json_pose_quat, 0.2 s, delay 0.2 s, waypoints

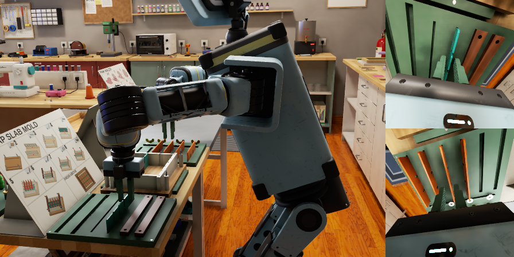R 400 -293 77, 0 0 -100, 100 0 0, 20. L 402 225 35, 0 1 -100, -100 0 0, 20. Base. Camera -27 1306 555, 19 -95 -26, -98 -19 -2
{"right": {"position": [0.400, -0.293, 0.077], "rotation": [0.001, 0.707, 0.707, -0.001], "gripper": 0.020}, "left": {"position": [0.402, 0.225, 0.035], "rotation": [0.002, -0.708, 0.706, 0.003], "gripper": 0.020}, "base": [0.000, 0.000, 0.000]}

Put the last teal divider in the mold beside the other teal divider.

{"right": {"position": [0.400, -0.294, 0.078]}, "left": {"position": [0.402, 0.225, 0.027], "rotation": [0.000, -0.709, 0.705, -0.004]}}
